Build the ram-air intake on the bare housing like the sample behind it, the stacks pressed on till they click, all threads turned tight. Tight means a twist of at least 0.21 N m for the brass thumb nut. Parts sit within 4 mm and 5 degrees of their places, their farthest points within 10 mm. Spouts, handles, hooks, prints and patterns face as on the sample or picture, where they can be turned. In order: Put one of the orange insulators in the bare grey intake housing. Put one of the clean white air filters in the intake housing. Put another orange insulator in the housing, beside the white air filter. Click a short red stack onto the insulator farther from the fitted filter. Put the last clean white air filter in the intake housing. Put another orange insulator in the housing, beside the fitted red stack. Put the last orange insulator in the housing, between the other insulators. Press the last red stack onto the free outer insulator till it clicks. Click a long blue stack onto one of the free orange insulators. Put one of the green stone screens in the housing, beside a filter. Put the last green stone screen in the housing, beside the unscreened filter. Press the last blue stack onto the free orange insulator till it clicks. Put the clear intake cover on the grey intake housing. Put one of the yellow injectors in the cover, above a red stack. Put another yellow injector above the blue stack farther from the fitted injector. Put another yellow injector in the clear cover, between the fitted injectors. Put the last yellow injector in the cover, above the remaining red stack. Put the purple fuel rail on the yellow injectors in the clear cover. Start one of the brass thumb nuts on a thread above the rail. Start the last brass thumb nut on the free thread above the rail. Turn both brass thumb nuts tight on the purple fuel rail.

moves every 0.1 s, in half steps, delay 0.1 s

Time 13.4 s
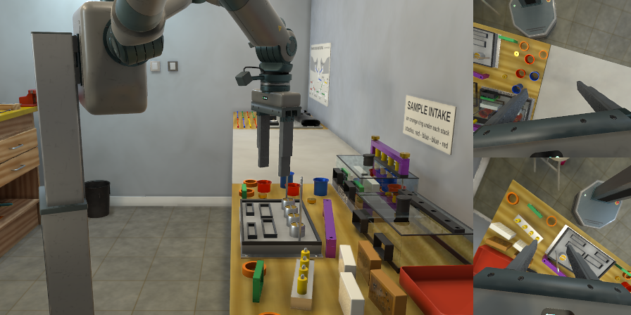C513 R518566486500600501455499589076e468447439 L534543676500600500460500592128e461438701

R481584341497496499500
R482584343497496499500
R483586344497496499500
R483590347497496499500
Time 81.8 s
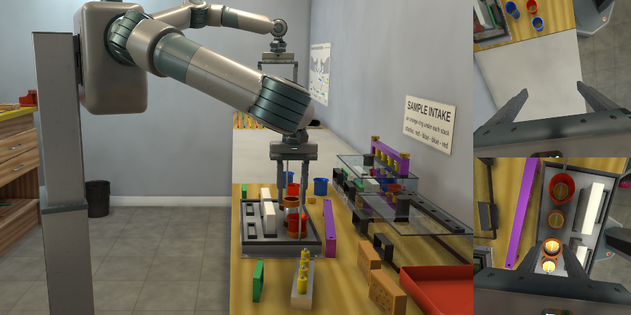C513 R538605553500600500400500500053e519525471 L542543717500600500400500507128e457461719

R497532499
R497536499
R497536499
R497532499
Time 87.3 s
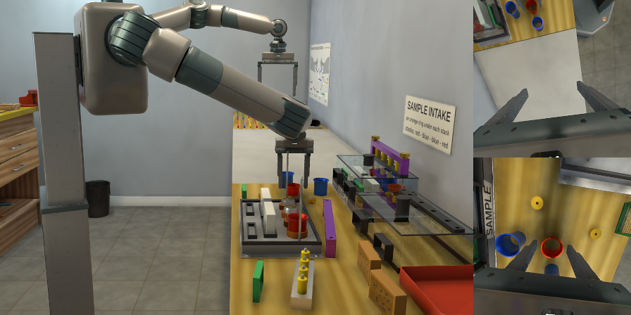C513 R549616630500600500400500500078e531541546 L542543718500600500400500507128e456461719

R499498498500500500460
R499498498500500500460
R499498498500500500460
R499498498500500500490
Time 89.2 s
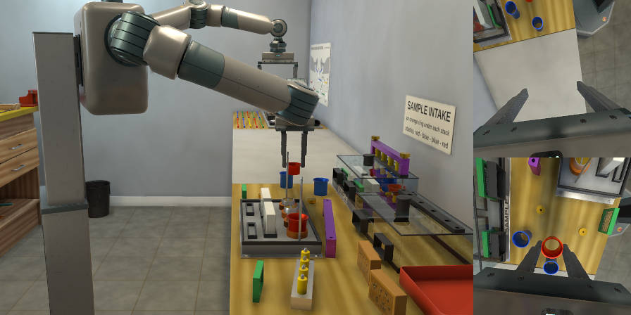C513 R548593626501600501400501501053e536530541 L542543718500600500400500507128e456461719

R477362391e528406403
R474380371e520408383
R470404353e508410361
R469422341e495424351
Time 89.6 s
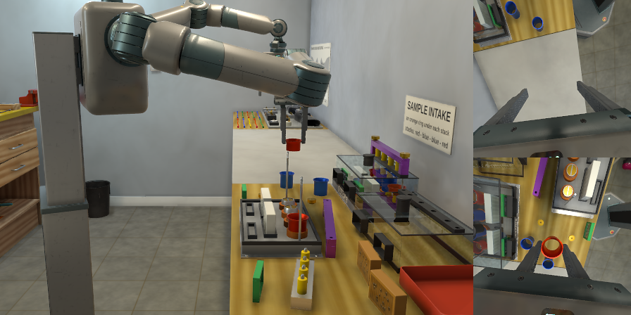C513 R546571611501600501400501501053e541516526 L542543718500600500400500507128e456461719

R467438334
R468454335
R469502351
R473556377
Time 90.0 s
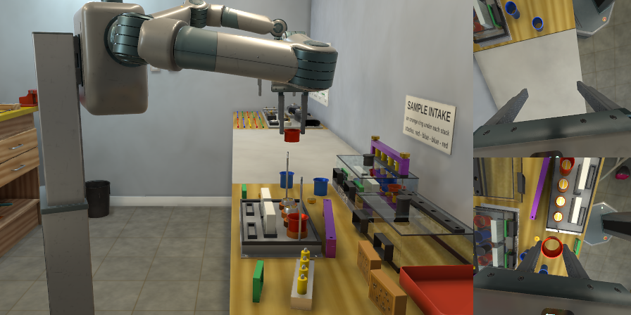C513 R541560586501600501400501500053e539506502 L542543717500600500400500507128e456461719

R481612419
R489644457
R495660484
R497658495
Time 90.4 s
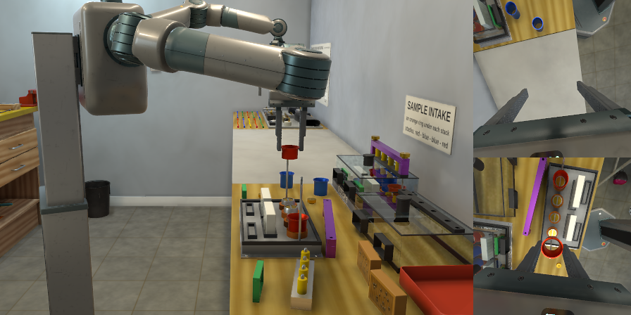C513 R538573571500600500400500501053e532512486 L541543717500600500400500507128e457461719

R497630499
R496594498
R497554499
hold
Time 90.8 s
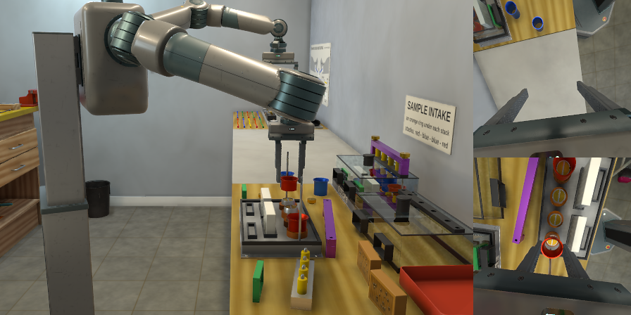C513 R538595570500600500400500500053e528523486 L542543717500600500400500507128e457461719

hold
hold
hold
hold
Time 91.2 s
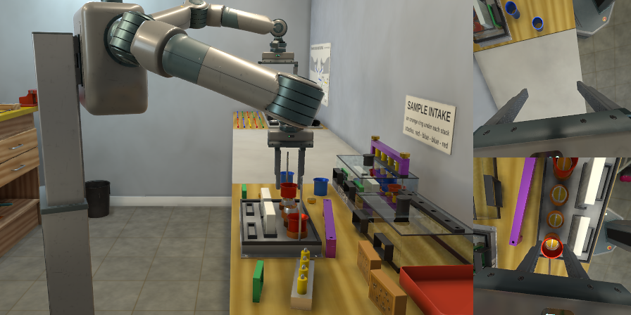C513 R538599570500600500400500500053e528524485 L542543717500600500400500507128e457461719

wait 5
R497506502
R497514502
R497522502
R498526501
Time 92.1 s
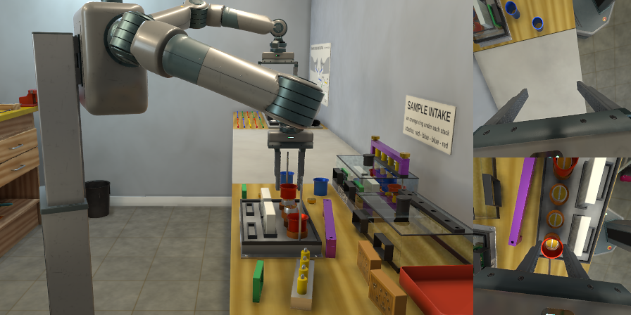C513 R538600570500600500400500500053e528525486 L542543717500600500400500507128e457461719

R498528501
R497530499
R497530499
R497528499
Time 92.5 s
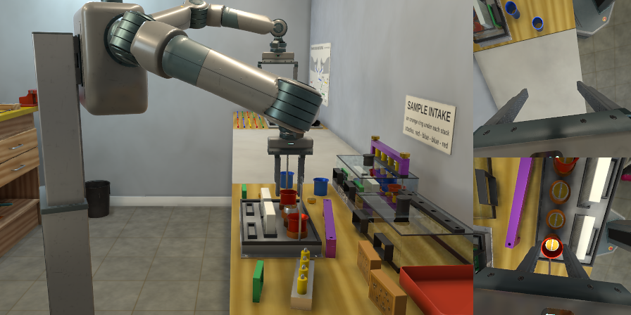C513 R538605570500600500400500501053e527527486 L542543717500600500400500507128e457461719

R497526499
hold
R497518499
R497510499
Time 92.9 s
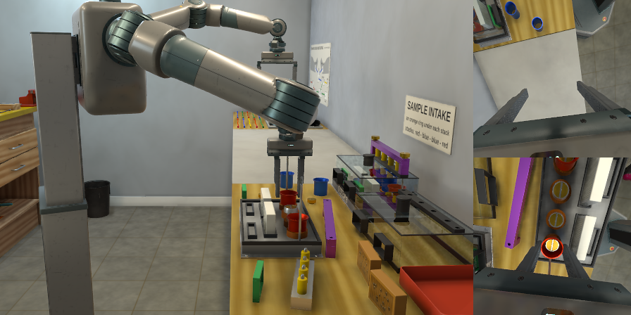C513 R538605571501600500400501500053e527528486 L541543717500600500400500507128e457461719

R496506498
hold
hold
hold
R497498499500500500500
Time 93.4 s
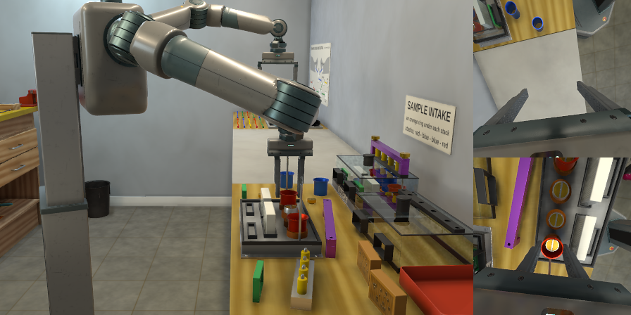C513 R538605571501600501400501500053e527528486 L542543717500600500400500507128e457461719

hold
hold
hold
hold
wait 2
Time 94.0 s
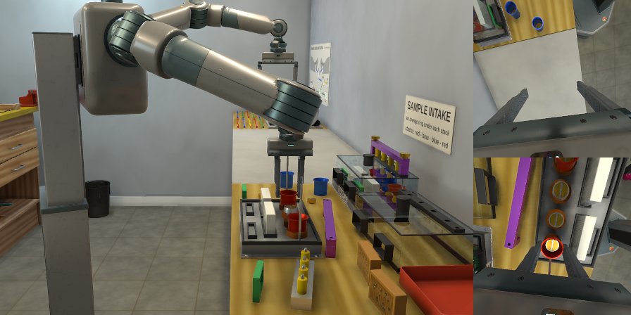C513 R538605570501600501400501500053e527528486 L542543717500600500400500507128e457461719

hold
R497498499500500500513
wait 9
R498490501
R497482499
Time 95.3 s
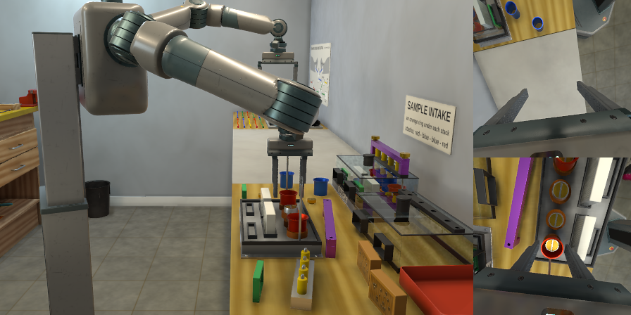C513 R538605570501600501400501500066e527528486 L542543717500600500400500507128e457461719

R497472499
R497468499498500501500
R498474501
hold
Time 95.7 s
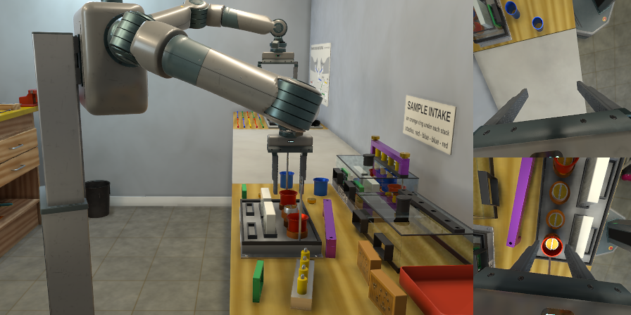C513 R538602570500600501400500500066e527526486 L542543717500600500400500507128e457461719

hold
hold
hold
R497498499500500500475
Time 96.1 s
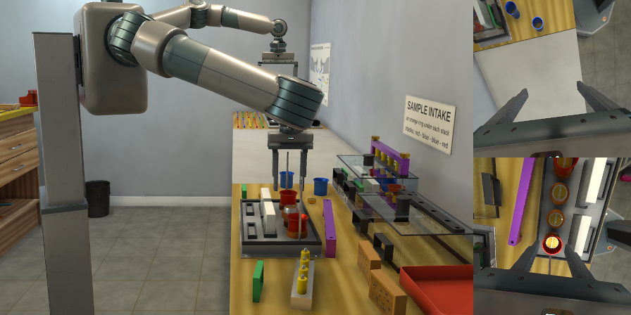C513 R538600571500600500400500500066e528526486 L542543717500600500400500507128e457461719

hold
hold
hold
R497504499
R497516499
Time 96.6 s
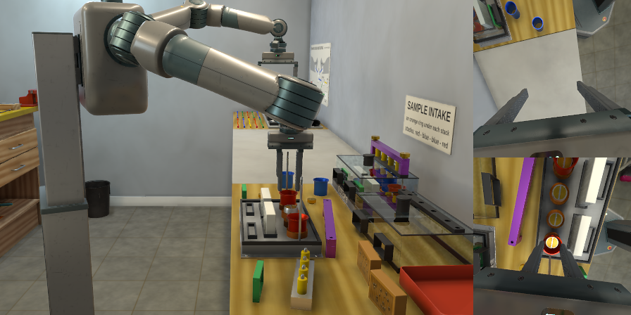C513 R538600571500600500400500500041e528526486 L542543717500600500400500507128e457461719

R497526499
R497532499
R497532499
hold
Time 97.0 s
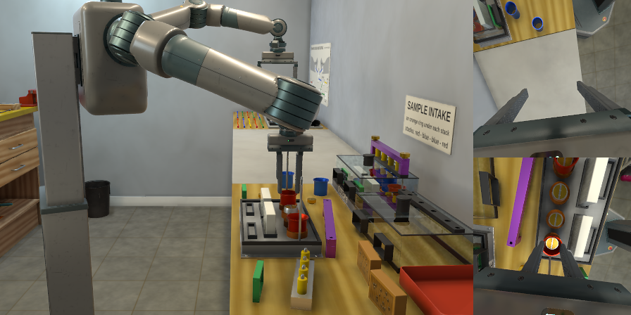C513 R538602571500600500400500501041e527527486 L541542717500600500400500507128e457461719

R499524498
R497510499
R497498499
R497484499
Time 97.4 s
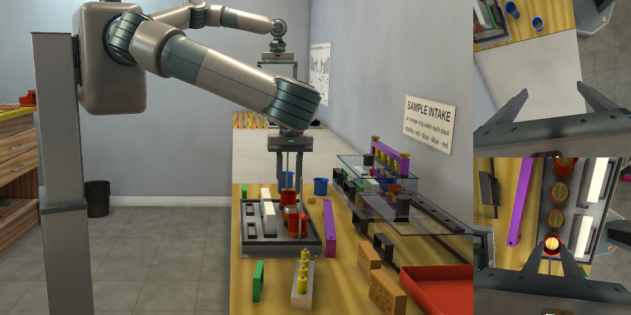C513 R538602571500600500400500501041e527527487 L541543717500600500400500507128e457461719

R497478499
R497478499
hold
hold
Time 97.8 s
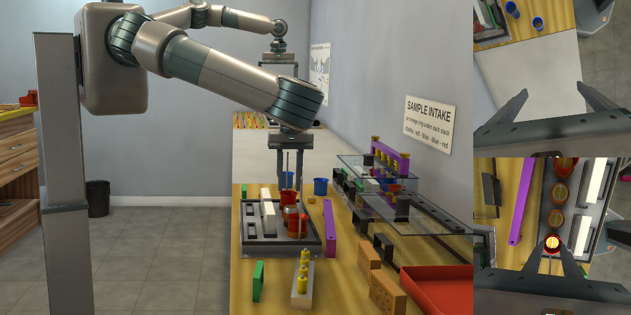C513 R538600571500600500400500500041e528526486 L542543717500600500400500507128e457461719

hold
hold
hold
hold
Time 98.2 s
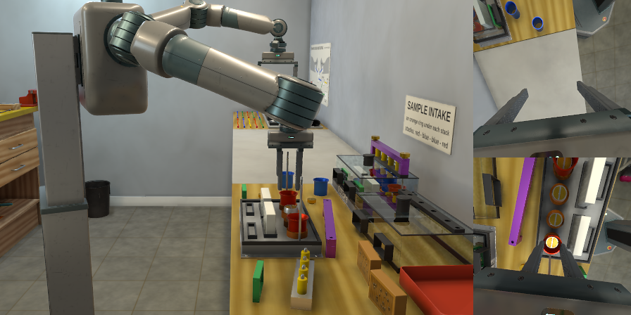C513 R538600571500600500400500500041e528526486 L542543717500600500400500507128e457461719

R497478499500500500537
R497454499
R498412501
R498378504
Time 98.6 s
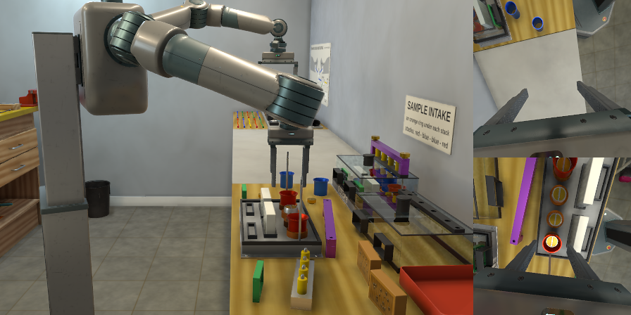C513 R538596570500600500400500500078e528525486 L542543717500600500400500507128e457461719

R499352520
R500348540e540432551
R504380583e550448592
R510426622
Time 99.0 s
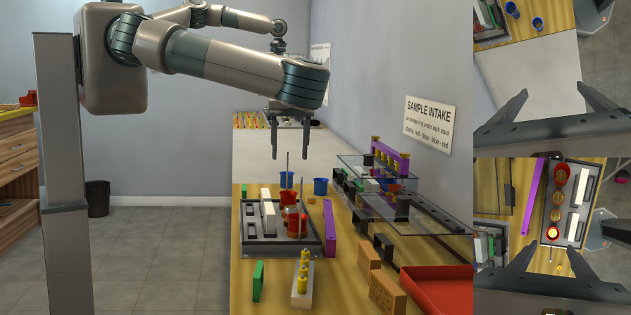C513 R538574574500600500400500501078e532516488 L542543717500600500400500507128e457461719

R512480652
R512520663
R512548666
R512562663
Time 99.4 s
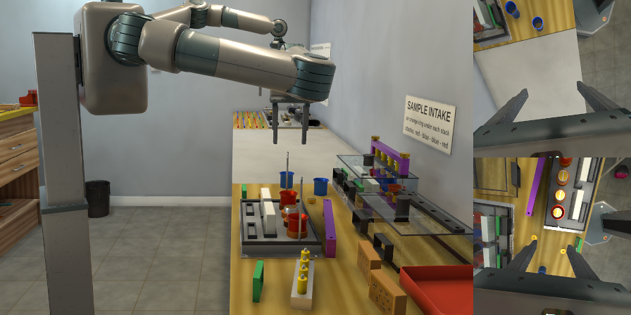C513 R541570597499600499400499500078e539513510 L542543717500600500400500507128e457461719

R513570661
R512574659
R512580659
R514584655
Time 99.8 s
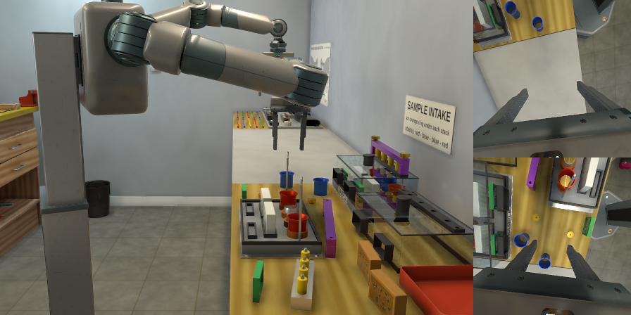C513 R543581623499600499400499501078e540519536 L542543717500600500400500507128e456461719

R513592646e460532649
R511594631
R509586596
R506570561
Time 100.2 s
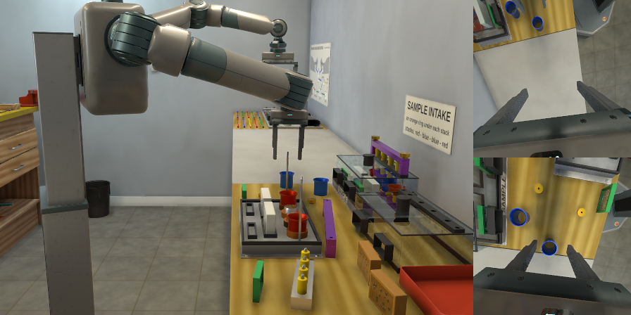C513 R545595647499600499400499501078e535524560 L542543718500600500400500507128e456461719

R504546528
hold
R501510502
hold
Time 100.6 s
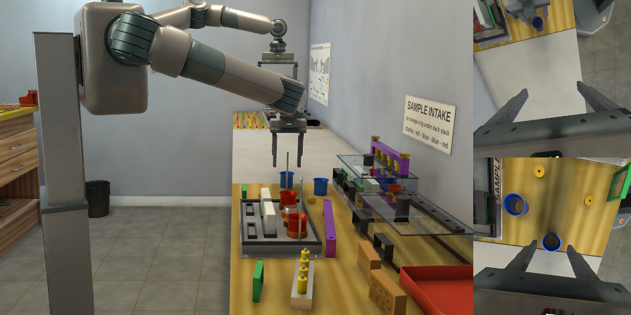C513 R546603652500600500400500500078e531528568 L542543717500600500400500507128e456461719

hold
hold
hold
hold
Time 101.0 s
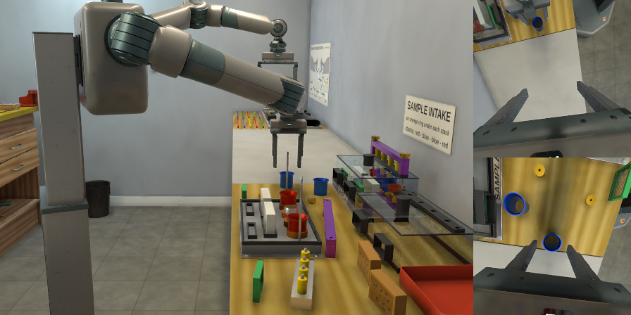C513 R546603653500600500400500500078e531528569 L541543718500600500400500507128e456461719

R498498494
hold
hold
R500498496
hold
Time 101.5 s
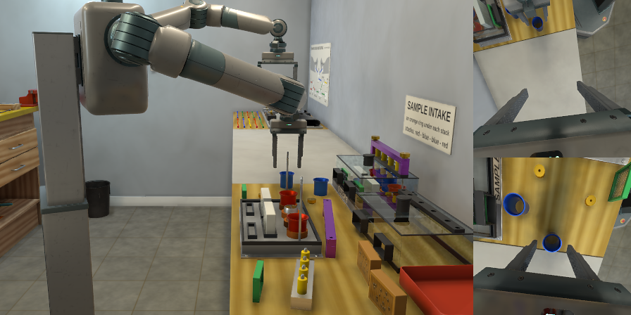C513 R546603652500600500400500500078e531528568 L541543718500600500400500507128e456461719

hold
R500512496
R500528496
R500542496
R498544497
R498532497
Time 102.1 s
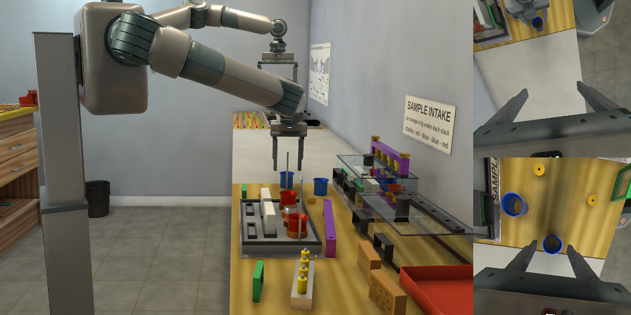C513 R546607652500600500400500501078e530530568 L541543718500600500400500507128e456461719

R498518497
hold
hold
hold
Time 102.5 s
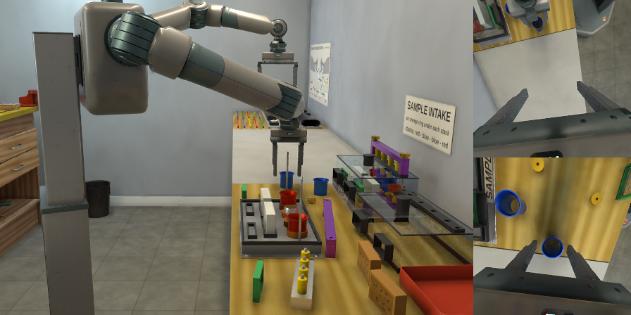C513 R546611652500600500400500500078e529532569 L542543718500600500400500507128e456461719

hold
R498498497502500499460
R498498497502500499460
R498498497502500499460
R499498498500500500460
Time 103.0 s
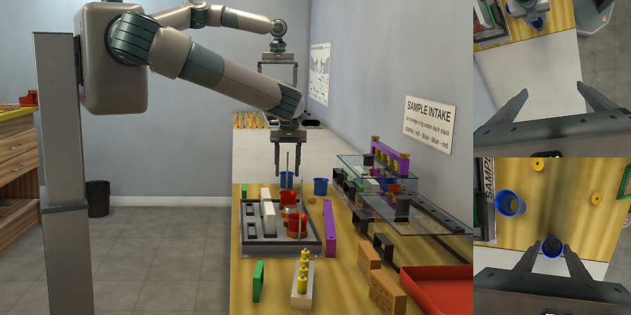C513 R546611652500600500400500500054e529532568 L541543718500600500400500507128e456461719

R499498498500500500490
R499498498500500500490
R499498498500500500490
hold
hold
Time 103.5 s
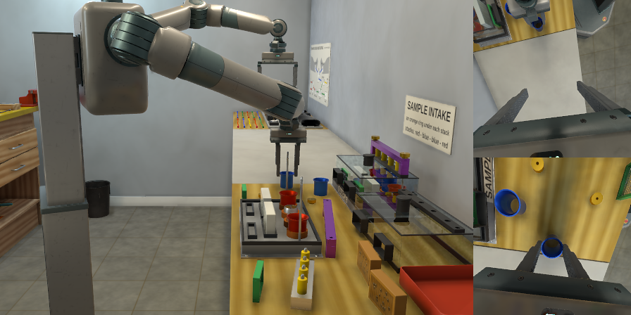C513 R546611652500600500400500500053e529532569 L541543718500600500400500507128e456461719

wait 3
R501478494
R504454488
R517418468
R533392441e540444444
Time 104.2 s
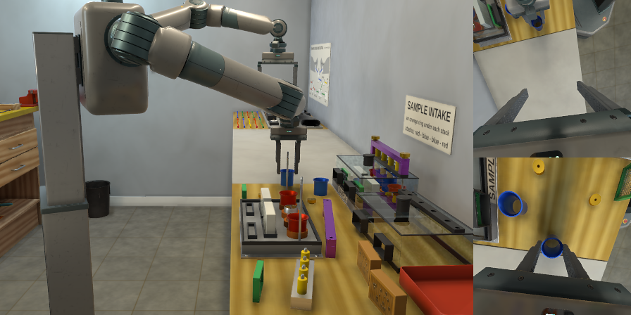C513 R547607651500600500400500500053e530531568 L542543718500600500400500507128e456461719

R551388405e548440412
R563398376
R566422351
R563442338
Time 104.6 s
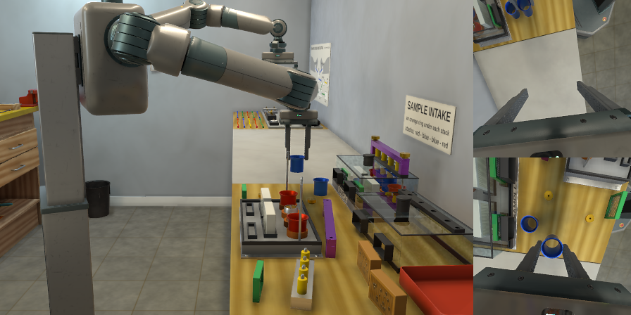C513 R555591637501600501400501500053e537523555 L541543718500600500400500507128e456461719

R553460328
R542472321e507482341
R525484317e497484336
R509492314
